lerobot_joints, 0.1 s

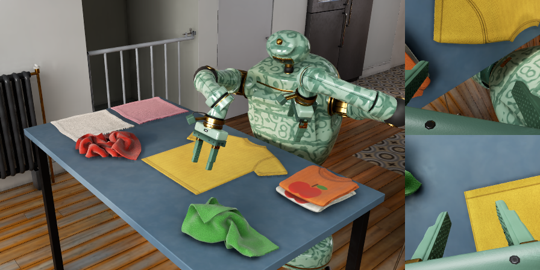R joints 130 0 -107 51 -113 98 -145, 729 -43 901, 33 -10 -94, -28 -96 1, 60. L joints 128 47 -78 109 -88 119 -21, 446 147 978, -27 -32 -91, -73 -54 41, 110. Torso joints 119. Base. Camera 1796 669 1553, -76 -51 -40, -56 83 0
{"right_j1.pos": 129.9, "right_j2.pos": 0.4, "right_j3.pos": -106.5, "right_j4.pos": 50.8, "right_j5.pos": -113.4, "right_j6.pos": 97.8, "right_j7.pos": -144.9, "right_grip.pos": 54, "left_j1.pos": 128.3, "left_j2.pos": 47.0, "left_j3.pos": -78.5, "left_j4.pos": 109.4, "left_j5.pos": -88.3, "left_j6.pos": 118.7, "left_j7.pos": -20.9, "left_grip.pos": 100, "t1.pos": 118.6, "forward.pos": 0.0, "left.pos": 0.0, "turn_left.pos": 0.0}

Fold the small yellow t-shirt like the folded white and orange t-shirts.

{"right_j1.pos": 129.8, "right_j2.pos": 0.5, "right_j3.pos": -106.5, "right_j4.pos": 51.0, "right_j5.pos": -113.4, "right_j6.pos": 97.7, "right_j7.pos": -144.7, "right_grip.pos": 54, "left_j1.pos": 136.3, "left_j2.pos": 42.5, "left_j3.pos": -87.9, "left_j4.pos": 111.5, "left_j5.pos": -92.8, "left_j6.pos": 115.0, "left_j7.pos": -12.1, "left_grip.pos": 100, "t1.pos": 119.5, "forward.pos": 0.0, "left.pos": 0.0, "turn_left.pos": 0.0}
